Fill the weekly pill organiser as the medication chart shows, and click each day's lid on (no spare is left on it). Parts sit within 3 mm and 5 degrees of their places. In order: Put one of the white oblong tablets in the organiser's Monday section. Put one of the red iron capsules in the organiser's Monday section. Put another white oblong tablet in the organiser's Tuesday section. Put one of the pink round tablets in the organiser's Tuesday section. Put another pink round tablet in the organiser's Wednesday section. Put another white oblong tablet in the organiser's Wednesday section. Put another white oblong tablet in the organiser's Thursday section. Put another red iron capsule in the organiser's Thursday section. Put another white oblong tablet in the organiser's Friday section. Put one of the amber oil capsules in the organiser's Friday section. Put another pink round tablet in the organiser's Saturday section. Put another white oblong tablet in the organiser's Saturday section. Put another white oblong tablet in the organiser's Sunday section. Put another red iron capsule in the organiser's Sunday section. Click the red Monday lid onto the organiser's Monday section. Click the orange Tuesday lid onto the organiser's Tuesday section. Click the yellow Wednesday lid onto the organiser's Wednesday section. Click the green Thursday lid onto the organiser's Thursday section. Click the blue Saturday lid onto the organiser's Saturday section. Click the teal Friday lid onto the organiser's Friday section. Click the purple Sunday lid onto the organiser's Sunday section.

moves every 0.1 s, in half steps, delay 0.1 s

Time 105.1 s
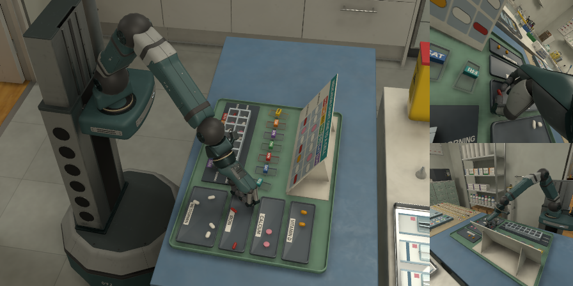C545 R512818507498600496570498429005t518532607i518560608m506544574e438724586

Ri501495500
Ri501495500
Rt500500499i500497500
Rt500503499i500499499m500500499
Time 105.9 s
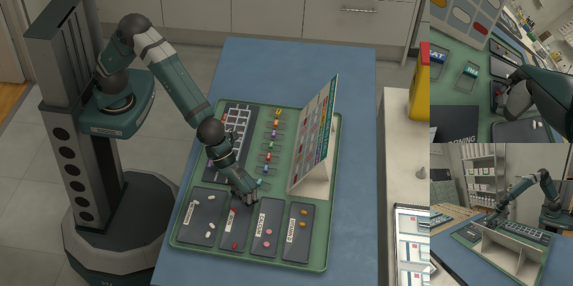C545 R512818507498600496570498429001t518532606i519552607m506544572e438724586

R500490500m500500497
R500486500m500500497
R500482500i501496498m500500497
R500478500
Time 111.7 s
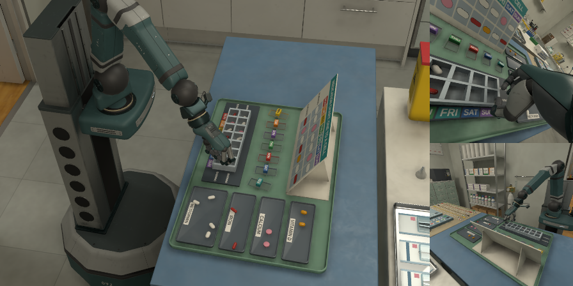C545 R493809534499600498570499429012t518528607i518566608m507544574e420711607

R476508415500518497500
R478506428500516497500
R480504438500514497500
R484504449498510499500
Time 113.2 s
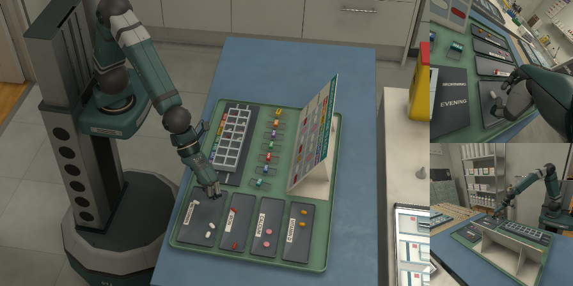C545 R487811510501600499556498417012t518528607i518566608m507544574e424715596

R508524497496490505500
R507528498496490505500
R506526500497494503500
R503518500499496502500
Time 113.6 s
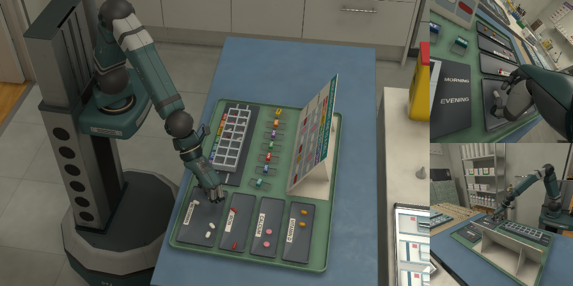C545 R488816509498600496561498421012t518528607i518566608m507544574e427716593

R500510500
hold
hold
Rt500505500i500495500
hold
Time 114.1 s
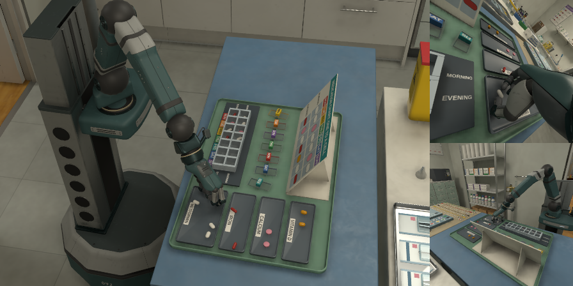C545 R488818509497600495562498422012t518528607i518566608m507544574e427717592

hold
Ri501495500
Ri501495500
Rt500498500i501495500
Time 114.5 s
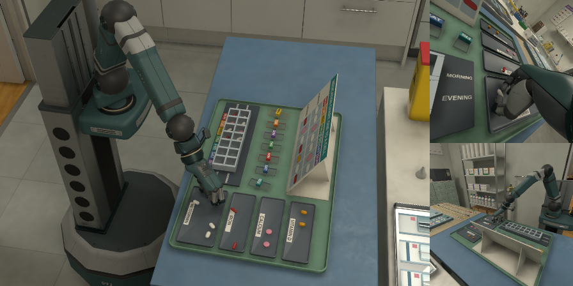C545 R488818509497600495562498422004t518533607i518560608m507544574e427717592

Rt500496500i500495500
Ri500495500
Ri500495500
Ri501495500
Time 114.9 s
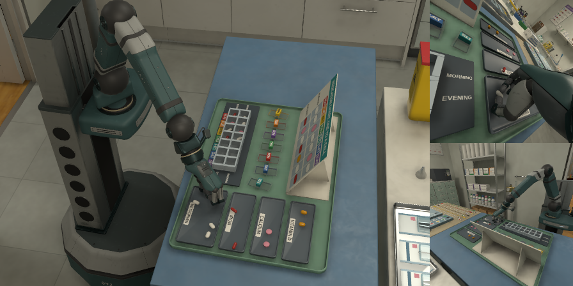C545 R488818509497600495562498422005t518530606i519556608m507544574e427717592

Rt500503499i500499499m500500499
Rt500505498i500498498m500500497
R500498500
R500492500t500504499i500497499m500500497
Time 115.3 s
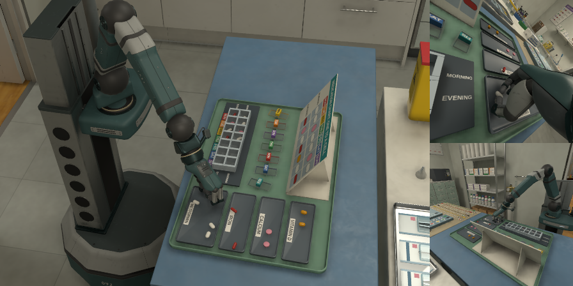C545 R488818509497600496562498422003t518531606i519553607m507544573e427717592

R500486500m500500497
R500482500i501496498m500500497
R500476500i501496498m500500497
R500472500
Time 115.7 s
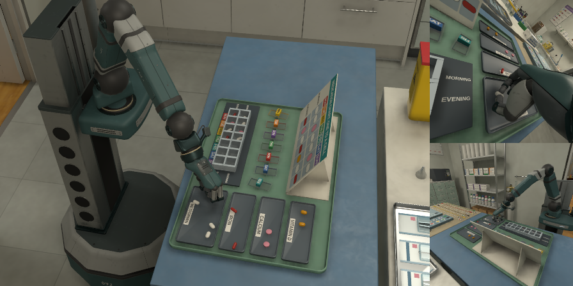C545 R488816509497600495562498422000t518533607i519554608m507544569e426716593

R500474500m500500497
hold
hold
Ri500497498m500501498
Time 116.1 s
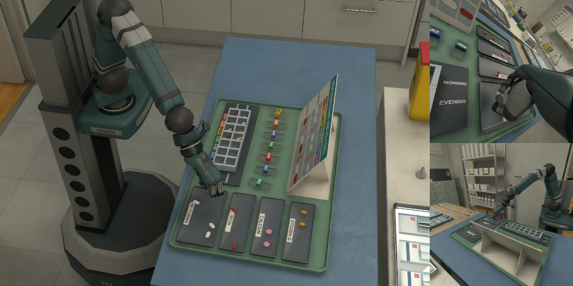C545 R488811510498600495562498422000t518533607i519553608m507544566e425715595

hold
R506500508
R519498521502496501500
R532496536502492501500
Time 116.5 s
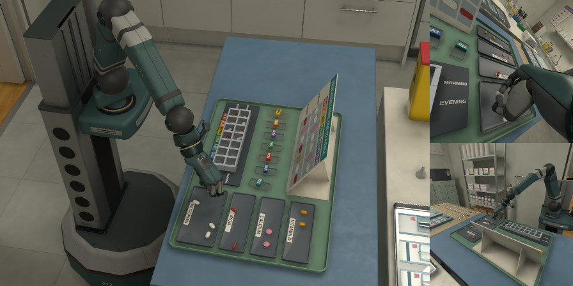C545 R489811510498600496562498422001t518533607i519554608m507545564e425715595

R543496545502488501500
R552496556503486500500
R560496565504484501500
R568496575504482501500
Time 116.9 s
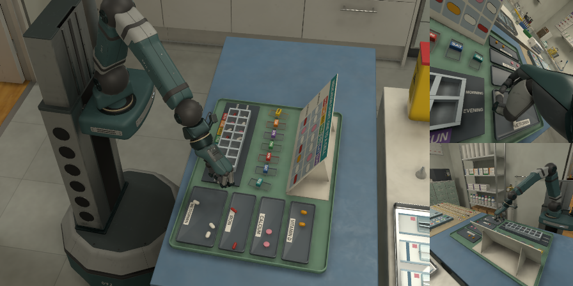C545 R497810519497600497568500427001t518533607i519554608m507545564e426715598

R569496582504480501500
R567494585504480501500
R560494587503480500500
R543494582502482501500
